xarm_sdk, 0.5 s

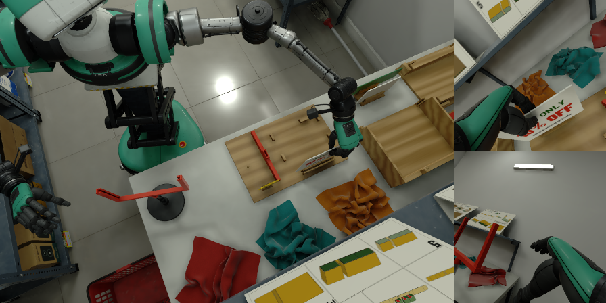R 562 -95 1044, 42 74 -52, 54 26 80, 96, tips 15 -12 123, 21 106 124, 4 106 125, -13 107 122, -28 104 102. L 431 741 978, 5 1 -100, -94 -33 -5, 0, tips 15 -38 124, 24 -51 126, 6 -52 125, -10 -42 56, -22 -42 51. Base. Camera 687 364 1791, -33 3 -94, 9 100 0
right.set_servo_cartesian([561.7, -94.7, 1044.1, 123.2, -17.0, 139.5])
right.set_gripper_position(850)
right.move_thumb(15.0, -12.0, 123.1)
right.move_index(21.1, 105.7, 124.2)
right.move_middle(4.0, 106.2, 125.3)
right.move_ring(-12.5, 106.7, 121.6)
right.move_little(-28.1, 104.4, 102.2)
left.set_servo_cartesian([431.2, 741.2, 977.8, -177.3, -0.4, -70.5])
left.set_gripper_position(0)
left.move_thumb(15.2, -37.6, 124.3)
left.move_index(24.0, -51.1, 125.6)
left.move_middle(6.4, -51.6, 125.4)
left.move_ring(-10.2, -41.6, 56.5)
left.move_little(-21.6, -41.7, 51.3)
base.move(0.0, 0.0, 0.0)

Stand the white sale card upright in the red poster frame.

right.set_servo_cartesian([561.8, -94.9, 1044.2, 123.2, -17.0, 139.5])
right.move_thumb(14.9, -11.9, 123.1)
right.move_index(21.1, 105.6, 124.3)
right.move_middle(3.9, 106.2, 125.3)
right.move_ring(-12.6, 106.7, 121.6)
left.set_servo_cartesian([474.0, 695.9, 1025.0, -177.1, -1.2, -75.8])
left.set_gripper_position(4)
left.move_thumb(15.3, -42.4, 123.1)
left.move_index(23.1, -48.7, 124.8)
left.move_middle(6.1, -49.2, 124.6)
left.move_ring(-10.0, -41.5, 59.1)
left.move_little(-21.2, -40.7, 53.7)
base.move(-0.1, 0.0, 0.0)
